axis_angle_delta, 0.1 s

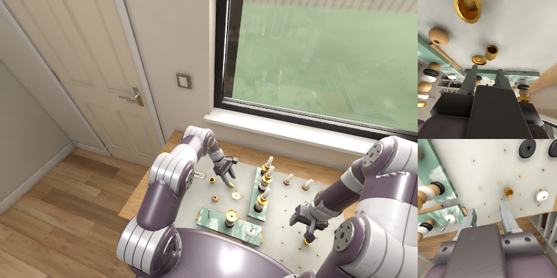R 337 -262 153, 0 0 -100, -8 -100 0, 54. L 486 60 83, -19 -53 -83, 95 -32 -1, 44. Base. Camera 18 24 906, 64 22 -74, 32 -95 0

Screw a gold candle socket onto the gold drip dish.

right position: 0.0 0.0 0.0
left position: 0.1 -0.1 -0.6
base: 0.0 0.0 0.0
